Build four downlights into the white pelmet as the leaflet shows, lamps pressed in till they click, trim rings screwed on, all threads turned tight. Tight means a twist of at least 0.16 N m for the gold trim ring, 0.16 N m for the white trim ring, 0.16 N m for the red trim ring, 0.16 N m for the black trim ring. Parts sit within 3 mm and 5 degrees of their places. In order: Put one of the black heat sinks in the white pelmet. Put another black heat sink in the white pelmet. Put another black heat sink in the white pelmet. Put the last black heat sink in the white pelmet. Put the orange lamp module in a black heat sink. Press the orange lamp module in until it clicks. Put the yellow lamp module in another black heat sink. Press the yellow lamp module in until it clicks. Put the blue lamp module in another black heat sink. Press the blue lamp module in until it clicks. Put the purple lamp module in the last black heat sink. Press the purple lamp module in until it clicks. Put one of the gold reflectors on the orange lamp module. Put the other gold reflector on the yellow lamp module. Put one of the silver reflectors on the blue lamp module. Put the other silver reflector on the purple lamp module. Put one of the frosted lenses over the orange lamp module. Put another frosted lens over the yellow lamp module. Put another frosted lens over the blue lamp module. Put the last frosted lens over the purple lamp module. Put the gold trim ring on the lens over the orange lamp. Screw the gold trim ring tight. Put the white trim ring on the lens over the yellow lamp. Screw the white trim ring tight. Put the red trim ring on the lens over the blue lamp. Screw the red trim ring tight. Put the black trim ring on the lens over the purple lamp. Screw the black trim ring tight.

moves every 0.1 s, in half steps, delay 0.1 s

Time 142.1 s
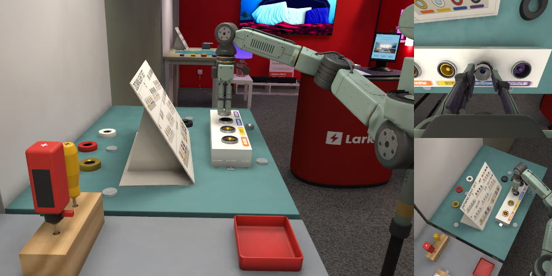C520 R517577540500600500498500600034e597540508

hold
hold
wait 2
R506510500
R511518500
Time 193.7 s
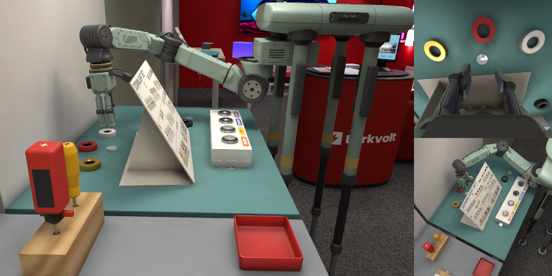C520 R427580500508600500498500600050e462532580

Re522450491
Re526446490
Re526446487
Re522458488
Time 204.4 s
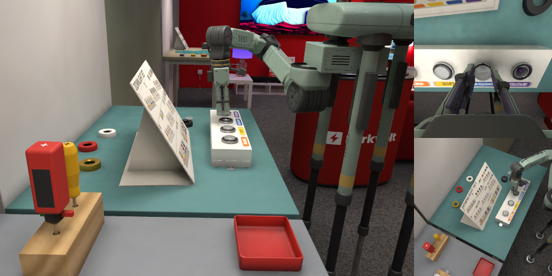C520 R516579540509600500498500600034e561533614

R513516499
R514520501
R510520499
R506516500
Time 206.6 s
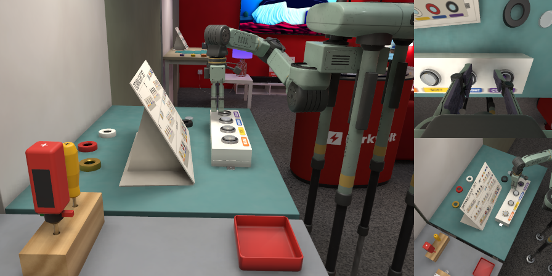C520 R510579553502600500498500600044e567536617

R440512583501500504506e511520509
R440520583e514494501
R443522580e510490499
R443524583e499504501
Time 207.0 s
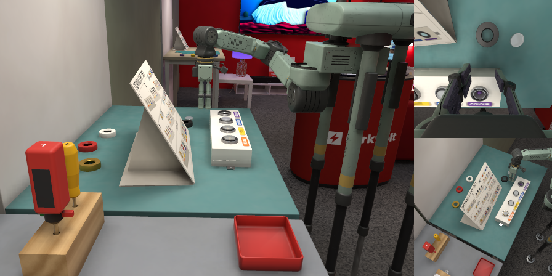C520 R498582570501600500498500600050e571539619

R445524576e490518504
R454522565e484516501
R464516550e487514501
R478510532e492506500
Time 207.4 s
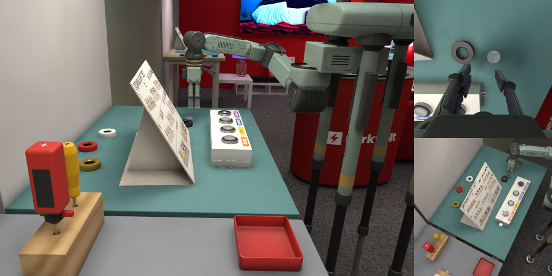C520 R487586584501600500498500600050e569541619

R487504515
R494502505
hold
hold
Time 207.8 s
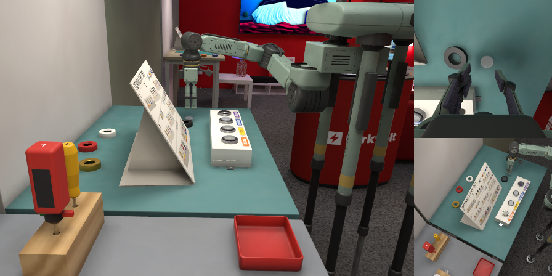C520 R485587588500600500498500600050e568542619

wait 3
R496512504
R494528508
R491544511
R491552511
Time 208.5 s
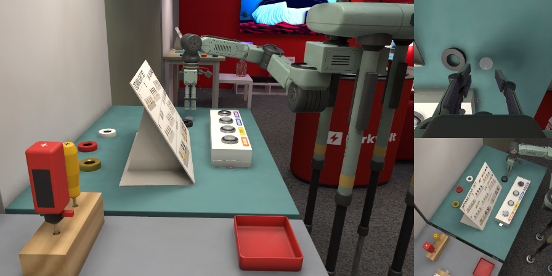C520 R484590588500600500498500600050e568544620

R493544510
R496534504e500514503
R499518501e504502502
R500510500
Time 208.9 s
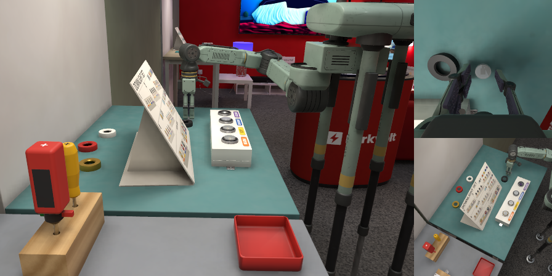C520 R483599590500600500498500600050e567549620

hold
hold
R500500500500500500479
hold
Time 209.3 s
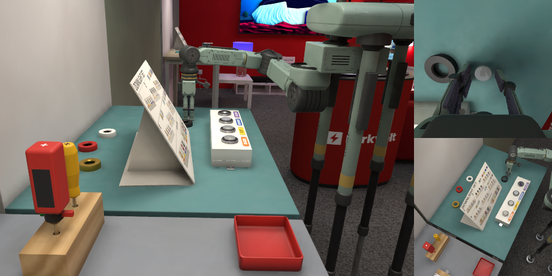C520 R483600590500600500498500600050e567549621

hold
hold
hold
hold
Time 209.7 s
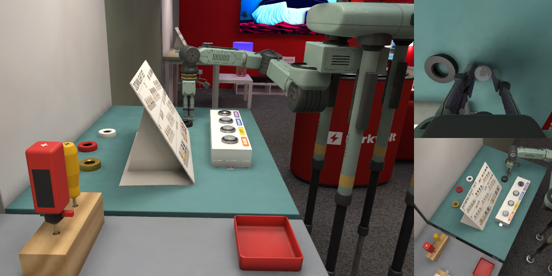C520 R483600590500600500498500600035e567549621

hold
R500500500500500500493
R500500500500500500504
hold
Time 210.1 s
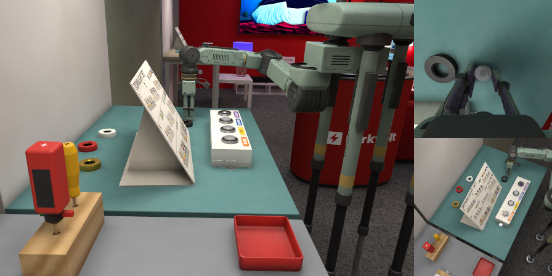C520 R483600590500600500498500600034e567549621

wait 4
R501484499
R507468496
R522454485
R536450472
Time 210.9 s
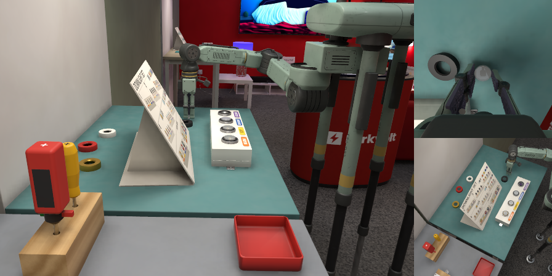C520 R483597590500600500498500600034e568548620

R551448461e531468498
R563446453e540466499
R570448449e538470497
R571450445e538472497
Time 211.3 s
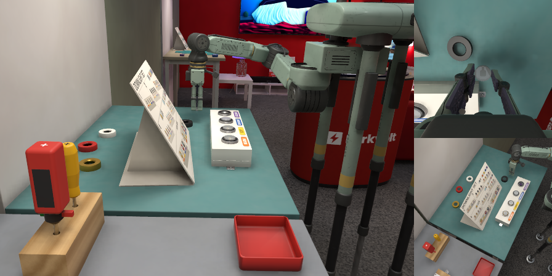C520 R493587582499600501498499600034e574542620

R573464443e538478497
R576476443e538482497
R565492453e533492500
R551502461e524496499
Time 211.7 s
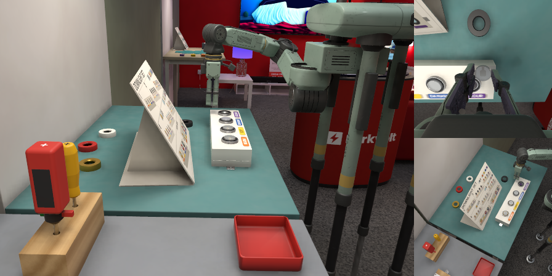C520 R508579571499600501498499600034e582537620

R531506474
R515504486
R507500493
hold
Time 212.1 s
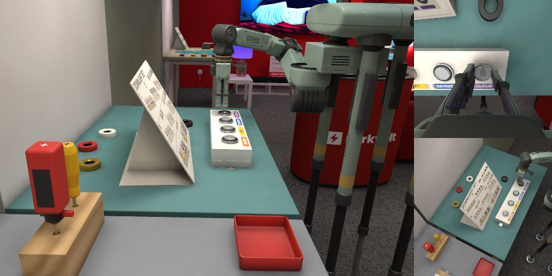C520 R516579565500600501498499600034e586536619

hold
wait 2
R508510500
R514520501
R514524501
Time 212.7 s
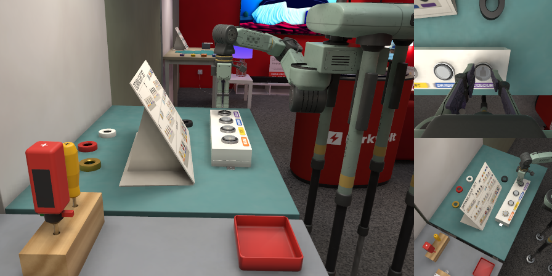C520 R517580565500600500498500600034e586537620

R508522500
R504518502
R501510501
R500504500
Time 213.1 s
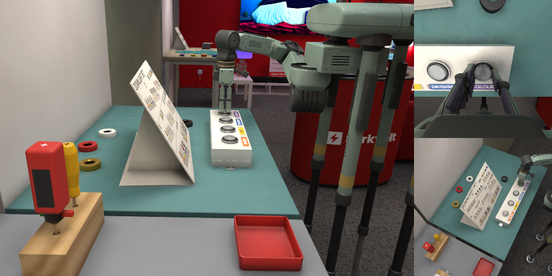C520 R519584565500600500498500600034e588539620

hold
hold
R500500500500500500510
hold
hold
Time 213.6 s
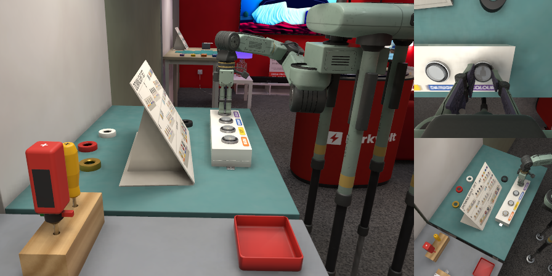C520 R519585565500600500498500600035e588540621

hold
hold
hold
R496482496499500501500
R488464490497500503504
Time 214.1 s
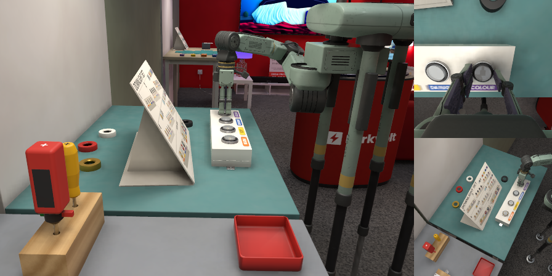C520 R519585565500600500498500600044e588540621

R473450476497500506500e475468491
R459444465497500508508
R445434453495500513500
R437426447494500514505
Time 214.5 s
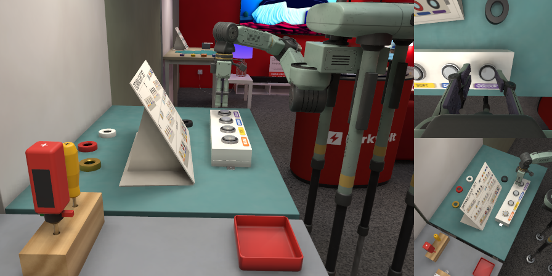C520 R514575561496600498498502600053e583534619

R434422444494500514500e440456474
R436420442494498514506e434466474
R436422442492500515500
R434422444492500515506e429480470
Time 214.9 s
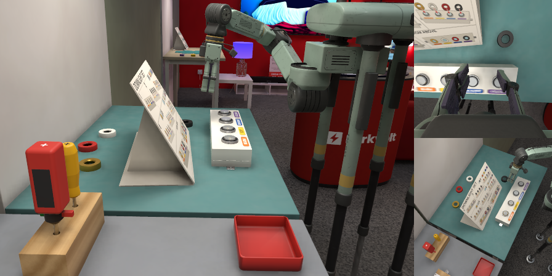C520 R501560549487599494497506600061e570526614

R434422444492500515500e428482466
R434422444492500515506e418494464
R434424444492500515500e428488461
R436424445492500515504e438478454
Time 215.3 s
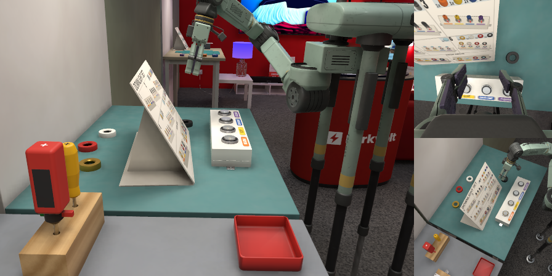C520 R487543538477597489497511599070e555522607

R445434453494500514500e442488458
R456448462495500513500e449498466
R470466476497500508500
R481480485
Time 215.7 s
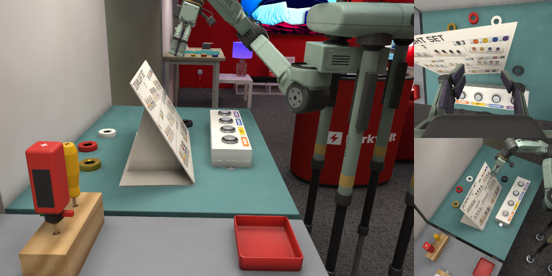C520 R476530528469594484495515599074e542520598

R492490494500500503500
hold
hold
hold
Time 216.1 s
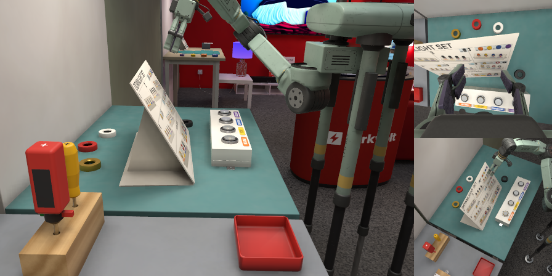C520 R474527526467593484495515599074e540519595

B501502500
B507508500
B516516500
B525524500
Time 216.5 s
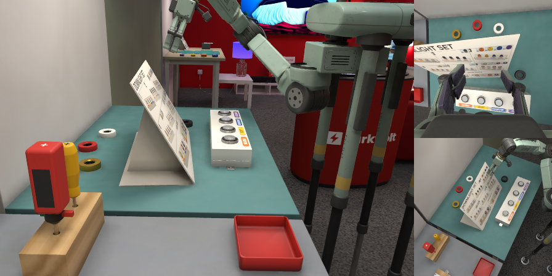C520 R472526524467593484495516599074e540519595

B532530501
B536535501
B540539501
B541540500
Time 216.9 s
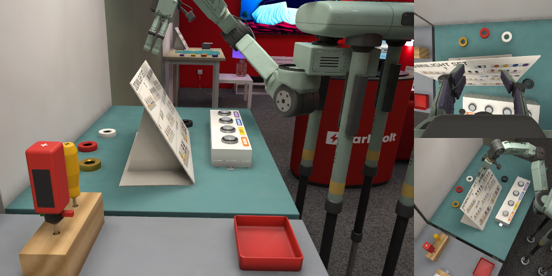C520 R459527511467593484495516599074e528519583

B541539500
B538536500
B534533501
B528527501
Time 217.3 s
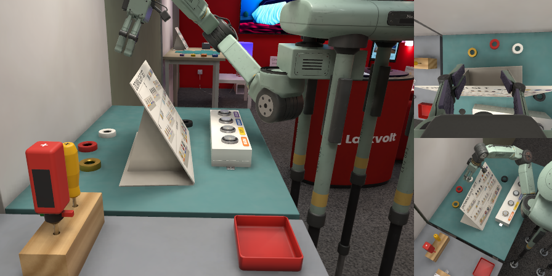C520 R442527494467593484495515599074e511519566

B521520500
B512512500
hold
hold
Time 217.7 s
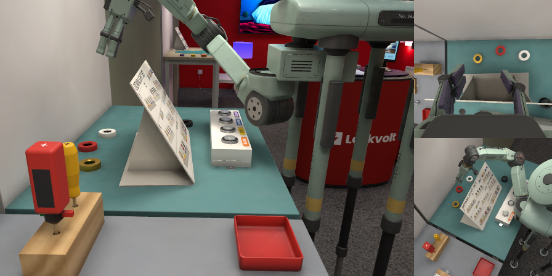C520 R435527486467593484495515599074e502519557

hold
hold
hold
hold
